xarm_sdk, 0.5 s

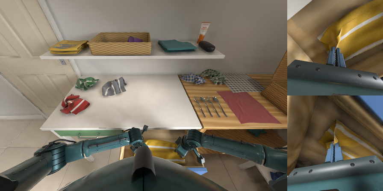R 334 -207 748, 9 9 -99, -71 70 0, 2. L 344 19 748, 11 -9 -99, -70 -72 -1, 4. Base. Head 0 43. Camera 112 0 1404, 73 0 -68, 0 -100 0
right.set_servo_cartesian([334.4, -207.2, 747.7, -179.9, 7.5, -134.4])
right.set_gripper_position(18)
left.set_servo_cartesian([343.7, 19.2, 747.9, -179.6, -8.0, -44.1])
left.set_gripper_position(30)
base.move(0.0, 0.0, 0.0)
head.move(0.0, 43.0)

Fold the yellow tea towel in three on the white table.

right.set_servo_cartesian([333.4, -206.1, 817.5, -179.6, 7.9, -133.9])
right.set_gripper_position(32)
left.set_servo_cartesian([339.9, 19.1, 818.3, -179.4, -7.6, -45.2])
left.set_gripper_position(42)
base.move(0.2, 0.0, 0.0)
head.move(0.1, 42.8)
